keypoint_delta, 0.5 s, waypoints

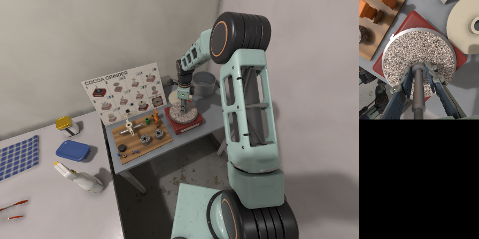R 24 648 557, 0 100 0, 18 0 98, 29. Base. Camera 769, 0 81 59, 100 0 0

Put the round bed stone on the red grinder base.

R501501499497500471503500529
